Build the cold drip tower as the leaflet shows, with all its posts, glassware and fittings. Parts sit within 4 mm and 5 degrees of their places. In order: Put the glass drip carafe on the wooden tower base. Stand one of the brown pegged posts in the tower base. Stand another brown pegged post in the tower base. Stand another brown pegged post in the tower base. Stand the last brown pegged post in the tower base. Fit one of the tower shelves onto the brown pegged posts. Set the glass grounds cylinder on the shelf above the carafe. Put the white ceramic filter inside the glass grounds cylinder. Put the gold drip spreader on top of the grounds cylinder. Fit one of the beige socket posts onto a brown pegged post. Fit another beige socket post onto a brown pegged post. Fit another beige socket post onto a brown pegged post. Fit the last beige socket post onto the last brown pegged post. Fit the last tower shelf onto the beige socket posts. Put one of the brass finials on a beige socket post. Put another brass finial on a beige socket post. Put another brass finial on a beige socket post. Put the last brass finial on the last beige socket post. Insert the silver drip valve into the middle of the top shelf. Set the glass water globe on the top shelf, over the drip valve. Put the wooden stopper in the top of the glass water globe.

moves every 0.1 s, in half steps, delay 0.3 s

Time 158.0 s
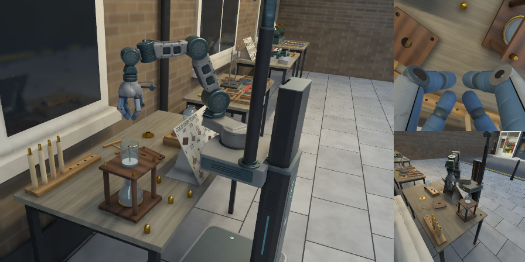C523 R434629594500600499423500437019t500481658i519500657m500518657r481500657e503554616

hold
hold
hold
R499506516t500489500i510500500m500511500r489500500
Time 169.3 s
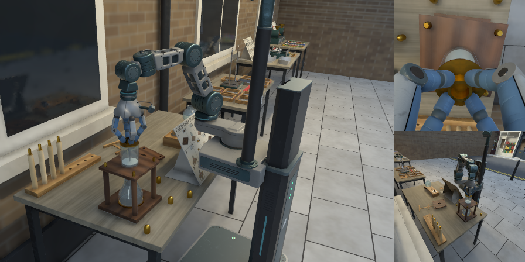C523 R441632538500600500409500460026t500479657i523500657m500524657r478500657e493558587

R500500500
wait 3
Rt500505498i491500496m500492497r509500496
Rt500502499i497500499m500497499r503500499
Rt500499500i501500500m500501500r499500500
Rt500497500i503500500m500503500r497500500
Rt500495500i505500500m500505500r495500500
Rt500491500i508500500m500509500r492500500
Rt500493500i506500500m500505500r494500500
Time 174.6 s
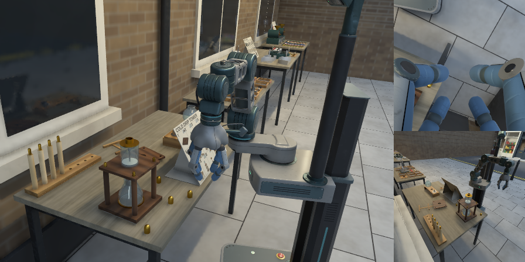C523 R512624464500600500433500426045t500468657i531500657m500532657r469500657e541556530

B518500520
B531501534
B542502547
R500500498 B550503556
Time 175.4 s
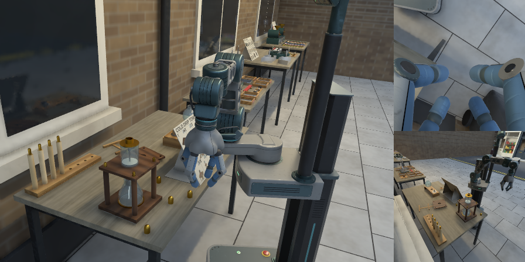C523 R508624451500600500446500416045t500468657i531500657m500532657r469500657e522556519

B561504564
B555503559
B547502549
B537502539
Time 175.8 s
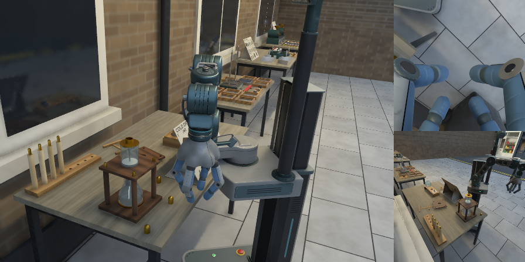C523 R503624433500600500464500407045t500468657i531500657m500532657r469500657e504556502

B527501529
R502500502 B515501514
R498500502
hold
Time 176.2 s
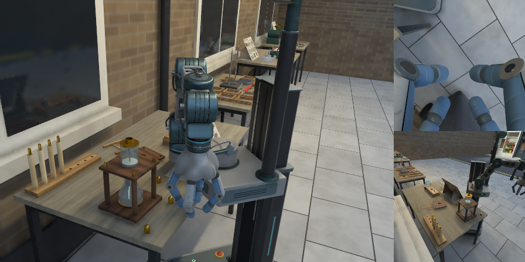C523 R503624420500600500478500402045t500468657i531500657m500532657r469500657e495556491

hold
hold
hold
hold
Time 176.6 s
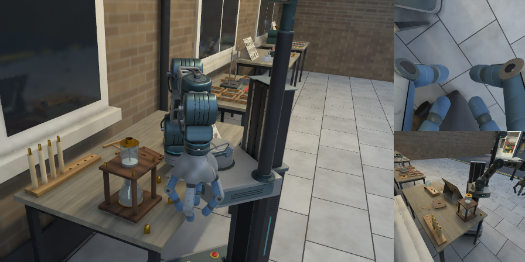C523 R502624419500600500479500402045t500468657i531500657m500532657r469500657e493556490

hold
hold
hold
R487502511500502500500t500502499i497500499m500498499r503500499
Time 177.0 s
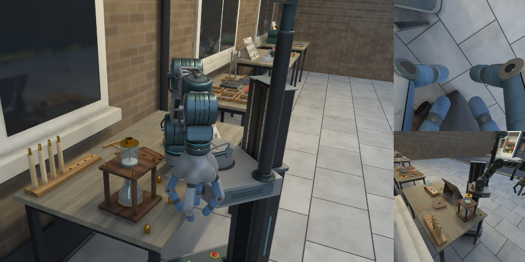C523 R502624418500600500479500402045t500468657i531500657m500532657r469500657e494556490

R470504524500504500500t500505499i492500498m500493498r508500498
R446508542500506500500t500501500i498500500m500499500r502500500
R429512554500508500500t500503499i495500498m500495499r505500498
R418512563500512500500t500499501i503500501m500502501r497500501
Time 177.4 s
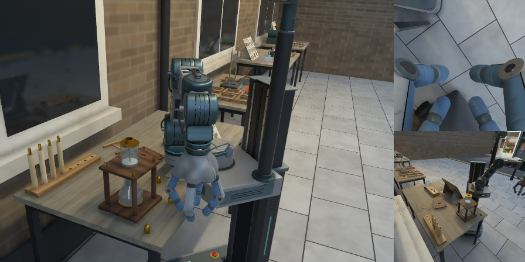C523 R501624420500600500478500402043t500469657i530500657m500531657r470500657e492556492

R414512565500514500500
R412514567500514500500
R412516567500514500500m500501501
R414514567500514500500
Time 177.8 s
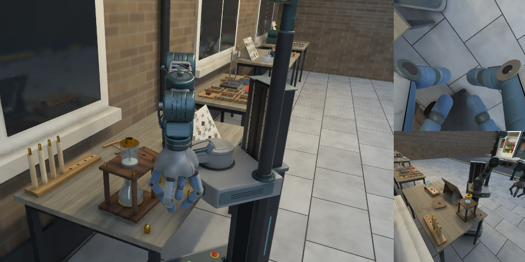C523 R486627431500600500472500404038t500471657i527500656m500528656r473500656e486553505

R414512567502514500500
R412512567502514500500
R412512569500514500500
R414512569500516500500
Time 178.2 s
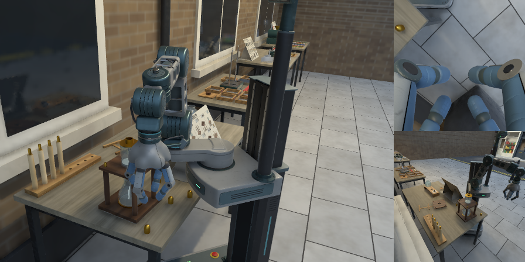C523 R468630445500600499462499407040t500470658i529500657m500530657r471500657e481551516

R414512569500516500500
R414512567502516500500
R414512567502514500500
R414510567500514502500
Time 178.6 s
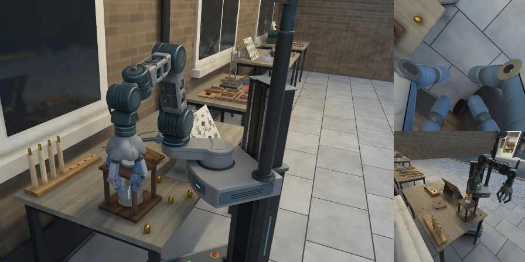C523 R449632460500600500452500412040t500470658i529500657m500530658r471500657e477551525

R414508567500516502500
R414508569500516502500
R414510569500514500500e468512523
R414510569500514500500e464516521
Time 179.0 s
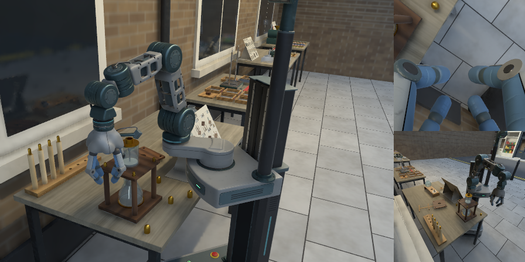C523 R431635474500600500443500418040t500470658i529500657m500530658r471500657e472552530

R414510569500514502500e462516517
R414510567500514502500
R416510569502514502500
R416510571502512500500
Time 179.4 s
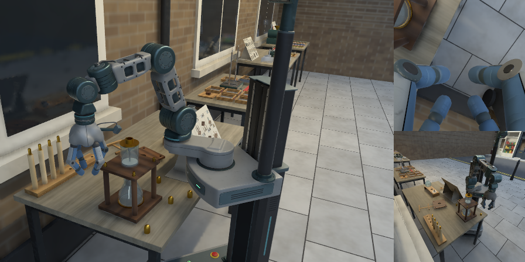C523 R413637489501600500435500424040t500470658i529500657m500530658r471500657e465555534

R416512569500512500500
R416512569500512502500
R416512571500512502500
R416512569500512502500
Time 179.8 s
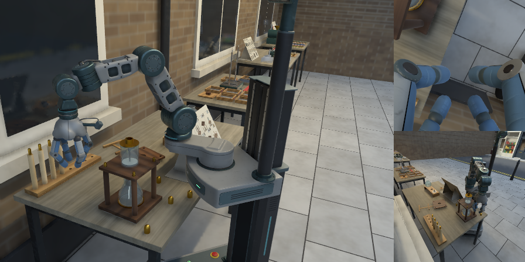C523 R395639503501600500428501430040t500470658i529500657m500530658r471500657e455559537

R416514569500512502500
R416514569501510506500
R418514569501510510500
R418512567500510518500
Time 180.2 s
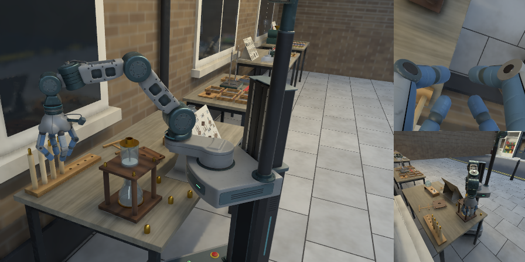C523 R377641518501600500422500437040t500470658i529500657m500530658r471500657e443566540

R418512569500510528500
R420512570499508534500
R420514570501508536500e499514540
R420512566499508532500e493520538
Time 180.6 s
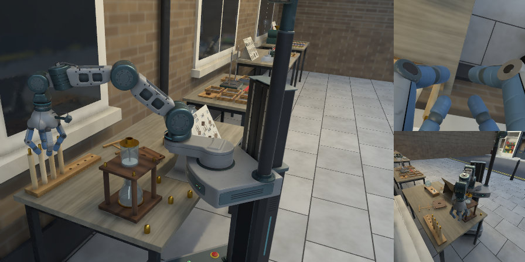C523 R360644533493600500418494443040t500470658i529500657m500530658r471500657e436573545

R427512562500506526500e485526531
R442508547498504518500
R459506529499502510500
R479502514
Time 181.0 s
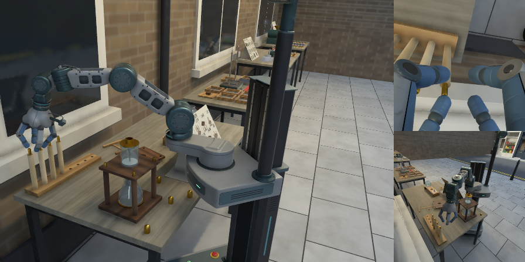C523 R343647548471596500418475448040t500470658i529500657m500530658r471500657e433578552

hold
hold
hold
hold
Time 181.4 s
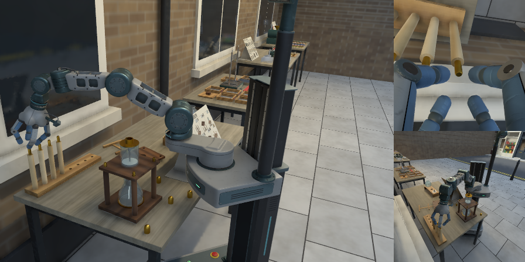C523 R335648553465594500419471449040t500470658i529500657m500530658r471500657e430582554

R500512498
R500528498
R498550498
R498566498
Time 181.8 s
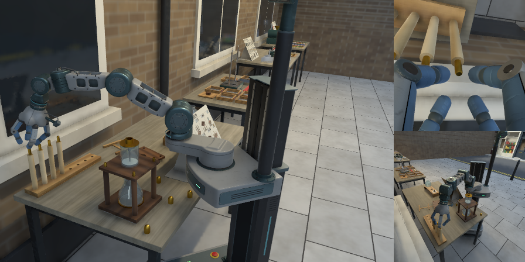C523 R335648553465594501419470449040t500470658i529500657m500530658r471500657e430582554

R500576498
R502576500
R500558500
R500538500
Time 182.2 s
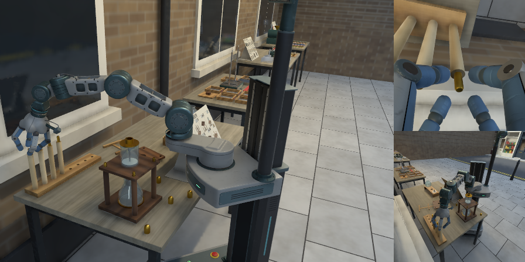C523 R335660553465594501419470449040t500470658i529500657m500530658r471500657e428586554

R500518500
hold
hold
Rt500506500i494500500m500494500r505500500
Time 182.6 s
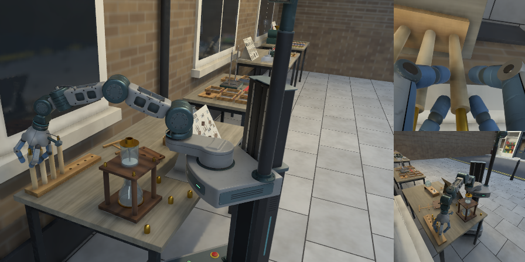C523 R335671553465594501419470449040t500470658i529500657m500530658r471500657e427589554

Rt500512500i488500500m500488500r511500500
Rt500512500i488500500m500488500r512500500
Rt500506500i489500500m500489500r512500500
Rt500501500i498500500m500500499r505500500
Rt500505498i495500498m500494497r503500498
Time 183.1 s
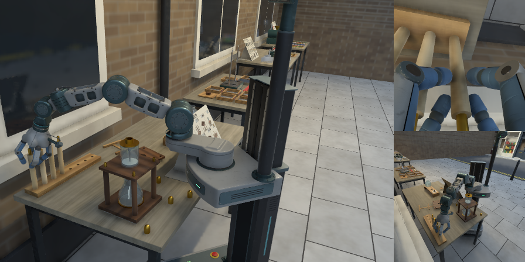C523 R335671553465594501419470449025t500479658i522500658m500522658r477500657e427589554

R500502500t500509496i489500494m500488494r509500494
Rt500512494i484500491m500482491r515500491
hold
hold
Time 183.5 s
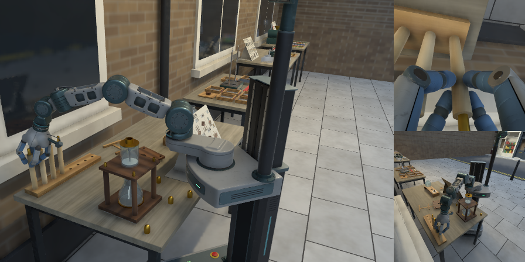C523 R335671553465594501419470449020t500481658i519500658m500520658r481500658e427589554

hold
hold
hold
R500498502
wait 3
R500482500
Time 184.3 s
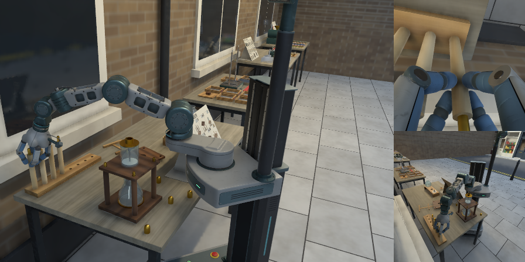C523 R335671553465594501419470449018t500482658i518500657m500519658r482500657e427589554

R500462498500502502500
R506436495500510502500
R513418487500520500500
R522404478500528500500
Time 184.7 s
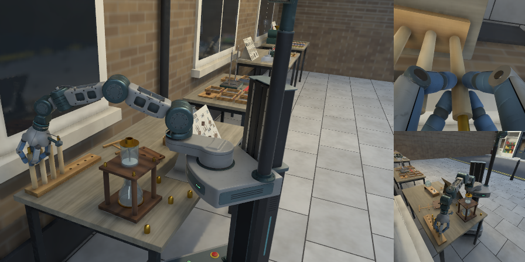C523 R335667553465594501419470449018t500482658i518500657m500519658r482500657e428587554

R533404469500534498500e531452464
R545406466500538498500e537452463
R553414468500538500500
R563420469502538500500
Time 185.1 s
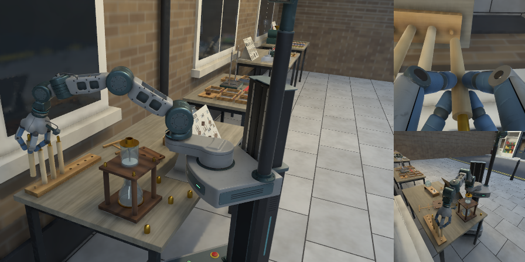C523 R340649549465593507411469465018t500482658i518500657m500519658r482500657e433577549

R573426468502538498500
R579430468500536498500
R583434471500536498500
R587438473500534498500
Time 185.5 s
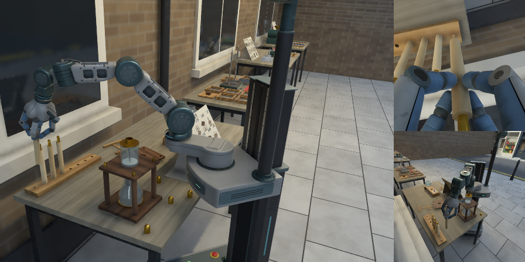C523 R352632543468593516406469490018t500482658i518500657m500519658r482500657e443566542

R591442471502532496500
R593446474502530496500
R595452474500530498500
R598460478500528498500
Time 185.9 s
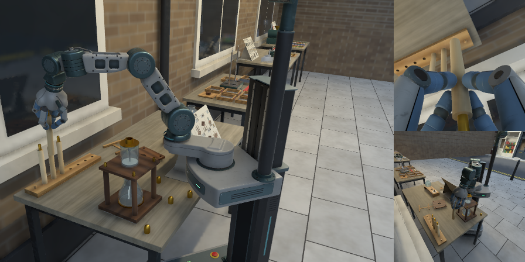C523 R370618538472593522406469513018t500482658i518500657m500519658r482500657e454558536

R604468481502526498500
R606484483502524496500
R608500485502520496500
R605510491500518496500
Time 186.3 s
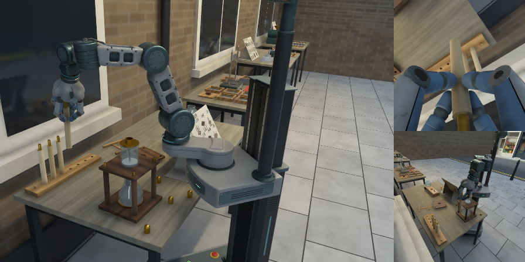C523 R390609533477593527410469531018t500482658i518500657m500519658r482500657e466552531

R597512492500516498500e563490519
R575510494500512498500e549494508
R553506494500508498500e534498499
R526504498e514498495
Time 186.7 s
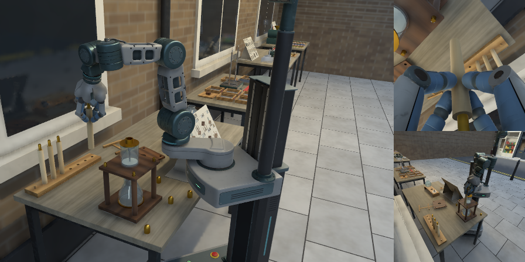C523 R411610531481594530415469542018t500482658i518500657m500519658r482500657e480548536

Re502498494
hold
R500500500500500498500
hold
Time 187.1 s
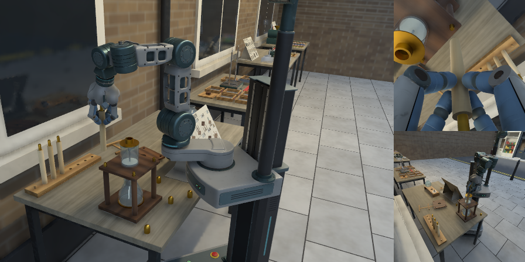C523 R418610530482594530416469545018t500482658i518500657m500519658r482500657e485548536

hold
R500510498
R502524498498500500500
R502538498496500500500
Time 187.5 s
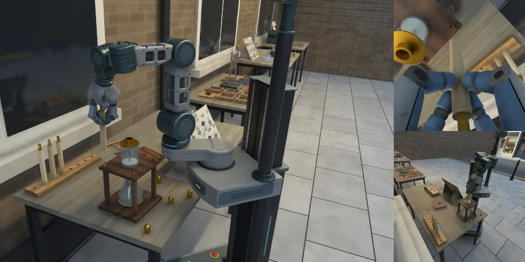C523 R418610530483594530416470545018t500482658i518500657m500519658r482500657e485548536

R504544500494500499500
R502540500494500498500
R502530502
R500516502496500500500
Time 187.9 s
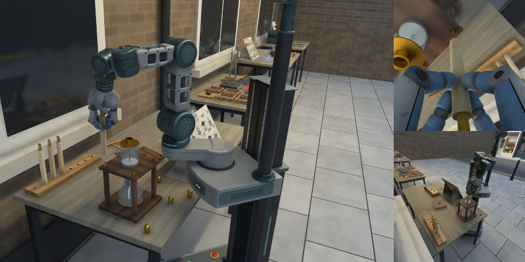C523 R418618530484594529416471545018t500482658i518500657m500519658r482500657e487548540

hold
hold
hold
hold
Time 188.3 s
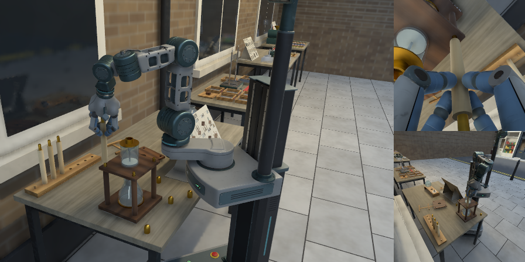C523 R419622530484595527416473546018t500482658i518500657m500519658r482500657e488548542

R500502498t500510495i484500492m501484492r513500493
R500504496
Rm501484492
R500504498m501484492
R500506500m501484492
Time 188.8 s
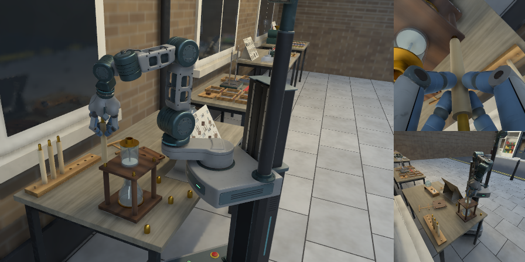C523 R419622530484595527416473546018t500482658i518500657m500519658r482500657e488548542

R500508500m501484492
R500510500m501484492
R500510500m501484492
R500510502m501484492
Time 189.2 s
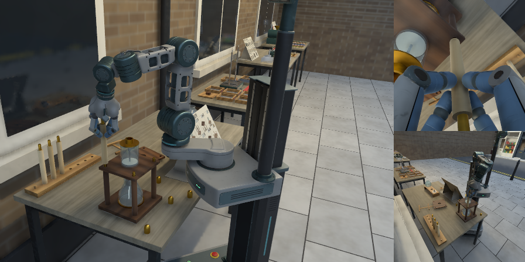C523 R419623529484595527416473546018t500482657i518500657m500519658r482500657e488548542

R500510502m501484492
R500512500m501484492
R500510500m501484492
R500506500m501484492
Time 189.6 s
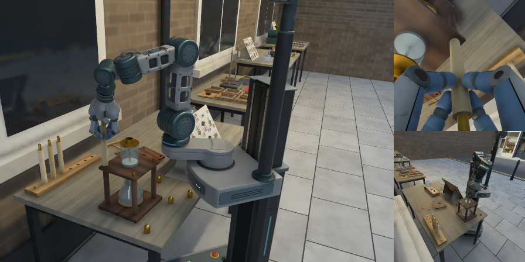C523 R419626530484595527415473546018t500482657i518500657m500519658r482500657e488548542

Rm501484492
R500500500m502484492
Rm502484492
Rm502484492
Rm502484492
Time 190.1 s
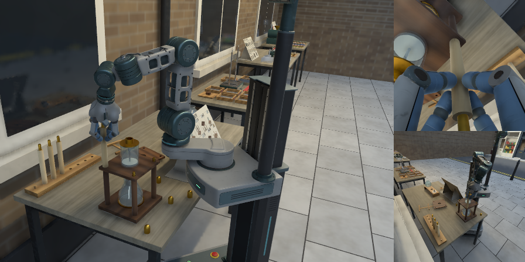C523 R419627529484595527416473546019t500482658i519500658m500520658r481500657e488548542

Rm502484492
Rm502484492r513500494
Rt500505498i491500496m501491496r507500497
Rt500501500i499500500m500499500r501500500
Rt500498500i502500500m500502500r498500500
Rt500496500i504500500m500504500r496500500
Rt500493499i506500499m500506499r494500499
Rr494500500
Rt500497500m500503500r497500501
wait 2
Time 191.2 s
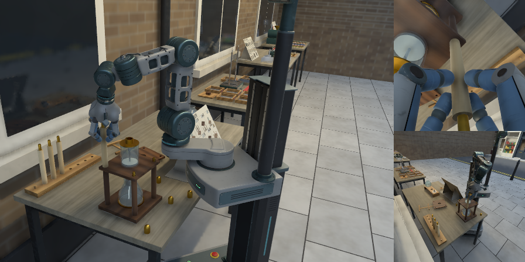C523 R419627529484595527415473546031t500475657i524500657m500525657r476500657e488548542

Rm500499500
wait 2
R500482500t500496500i504500501m500504500r496500500
R500460502
R500430500
R500412500i502500500
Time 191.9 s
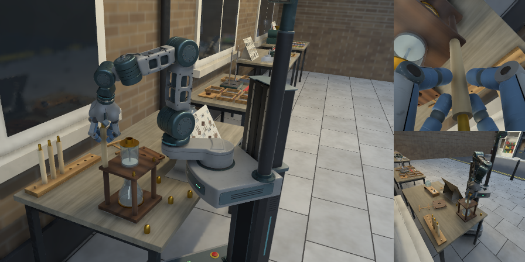C523 R419626530484595527416473546034t500473657i526500657m500526658r474500658e488548542

R500422500
R500444500e478500446
R499460508e491500439
R496478528502504500500e506500458
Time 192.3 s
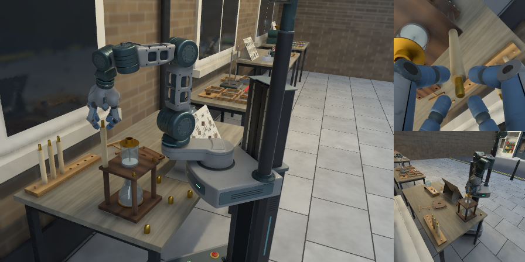C523 R419610530484595525415473546040t500471657i529500658m500529658r471500658e486548538

R491494557502506500500e515500487
R486508589498510500500e519500516
R483516605496512500500e517500538
R483520611494512501500e514502551
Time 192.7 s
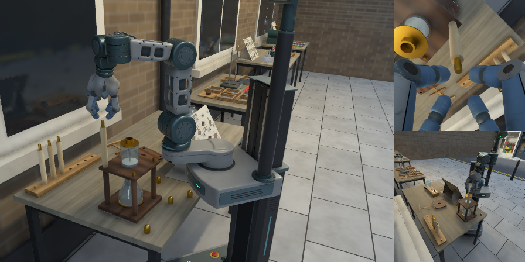C523 R418604536484595526416473548040t500470658i530500658m500529658r471500658e487548531

R483520613492512503500
R481522613490514503500
R477522610488514503500
R467522610488514505500
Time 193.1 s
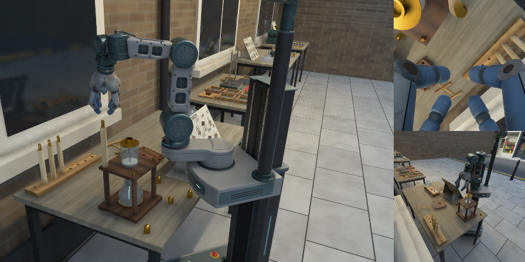C523 R414608558487596523421476556040t500470658i530500658m500529658r471500658e489548540

R455520603487514507500
R438516589487514509500
R422512570487512509500
R404506540487512509500
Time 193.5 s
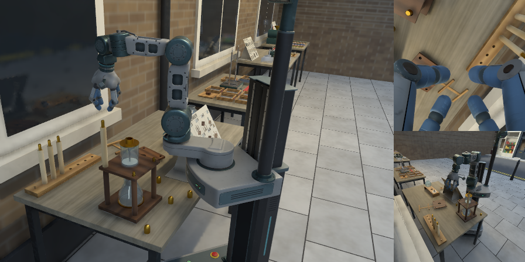C523 R407613580487598516428479566040t500470658i530500658m500529658r471500658e484548551

R393504511489512509500
R389510487489514511500
R390520473489512511500
R399534465489512511500
